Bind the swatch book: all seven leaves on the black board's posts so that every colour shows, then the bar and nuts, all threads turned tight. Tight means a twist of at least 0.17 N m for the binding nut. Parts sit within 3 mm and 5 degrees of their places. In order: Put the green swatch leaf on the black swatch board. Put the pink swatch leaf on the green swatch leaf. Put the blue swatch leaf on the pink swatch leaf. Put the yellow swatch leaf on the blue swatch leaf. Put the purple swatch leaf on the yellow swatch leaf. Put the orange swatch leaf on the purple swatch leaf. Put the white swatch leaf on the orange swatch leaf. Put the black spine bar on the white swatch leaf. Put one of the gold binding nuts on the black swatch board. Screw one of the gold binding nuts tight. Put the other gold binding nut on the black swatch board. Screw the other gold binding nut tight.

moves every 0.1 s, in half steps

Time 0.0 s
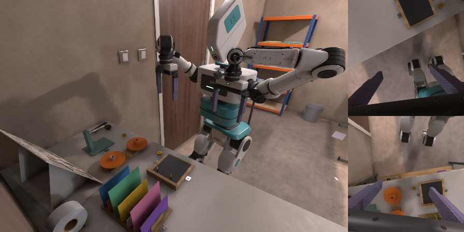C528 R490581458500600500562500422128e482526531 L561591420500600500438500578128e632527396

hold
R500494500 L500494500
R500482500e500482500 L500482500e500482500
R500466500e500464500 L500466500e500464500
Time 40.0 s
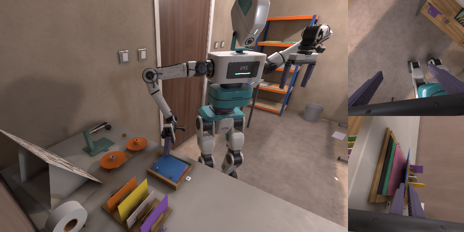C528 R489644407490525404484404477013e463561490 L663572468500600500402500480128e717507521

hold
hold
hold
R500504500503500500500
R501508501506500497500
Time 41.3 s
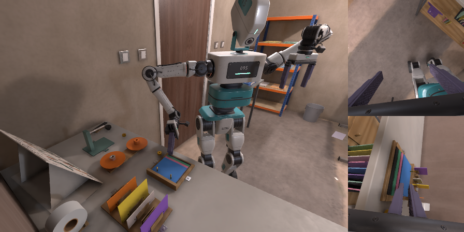C528 R495643416491532406480407470013e463558491 L663572468500600500402500480128e717507521

R498466493502512489507
R489466474503520481500
R481472459506528473500
R475476448507536466500
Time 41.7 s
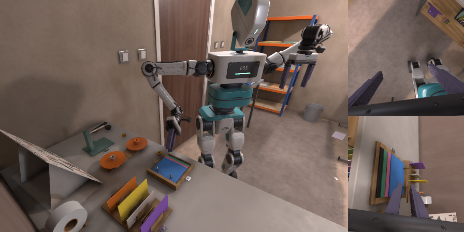C528 R493636411483537409463412472020e462552492 L663572468500600500402500480128e717507521

R473480443509540463500
R471482442509542463500
R473482443508542461500
R474484445509542460500
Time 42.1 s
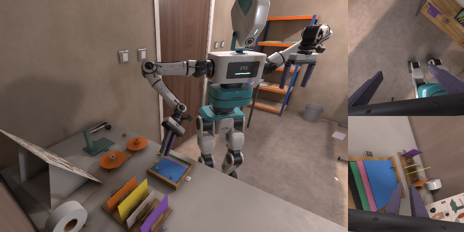C528 R487632398468549419432428483020e463553491 L663572468500600500402500480128e717507521

R474484445509542460500
R474484445509542463500
R476484446509540463500
R477484447509540460500
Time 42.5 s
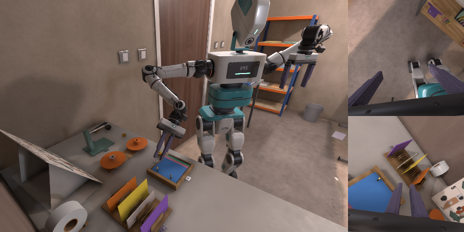C528 R481628386462565434412452504020e464558486 L663572468500600500402500480128e717507521

R479482446509542460500
R482482446508542461500e523528445
R482484446509542463500e527526443
R480480444509540463500
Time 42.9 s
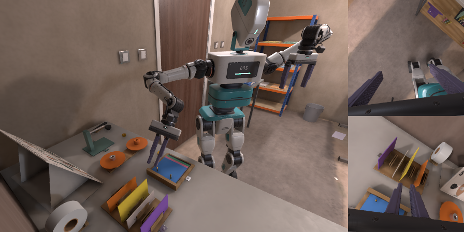C528 R476624374465580451407478531020e469565475 L663572468500600500402500480128e717507521

R485488448508538464500
R483494450505534470500
R484508458504526477500
R486520468502516486500
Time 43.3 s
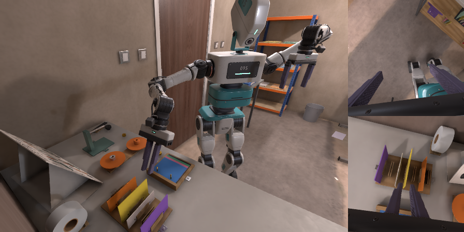C528 R473623363475590464415498552020e478569461 L663572468500600500402500480128e717507521

R488522481500508494500
R491518489499504499500
R494512495
hold
